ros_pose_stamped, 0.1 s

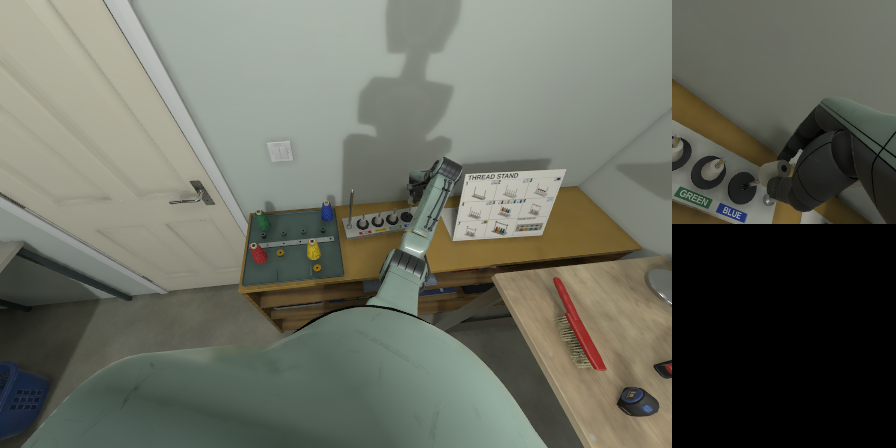R 820 -3 181, 3 -9 -100, 88 47 -2, 10, tips 20 36 149, 21 74 150, 8 54 76, -13 51 67. Base. Head 24 54. Camera 98 30 865, 54 24 -81, 41 -91 0
pose: {position: {x: 0.8197, y: -0.0029, z: 0.1807}, orientation: {x: 0.513, y: 0.857, z: -0.031, w: 0.034}}
gripper: {position: 0.0096}
thumb: {thumb_x: 0.0196, thumb_y: 0.0356, thumb_z: 0.1487}
index: {index_x: 0.0209, index_y: 0.0745, index_z: 0.1501}
middle: {middle_x: 0.0080, middle_y: 0.0540, middle_z: 0.0762}
ring: {ring_x: -0.0134, ring_y: 0.0509, ring_z: 0.0675}
base: {forward: 0.0000, left: 0.0000, turn_left: 0.000}
head: {pan: 0.420, tilt: 0.937}

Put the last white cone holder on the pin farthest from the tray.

pose: {position: {x: 0.8332, y: -0.0095, z: 0.1647}, orientation: {x: 0.514, y: 0.856, z: -0.029, w: 0.040}}
gripper: {position: 0.0000}
thumb: {thumb_x: 0.0205, thumb_y: 0.0488, thumb_z: 0.1448}
index: {index_x: 0.0229, index_y: 0.0621, index_z: 0.1462}
middle: {middle_x: 0.0080, middle_y: 0.0540, middle_z: 0.0761}
ring: {ring_x: -0.0133, ring_y: 0.0509, ring_z: 0.0674}
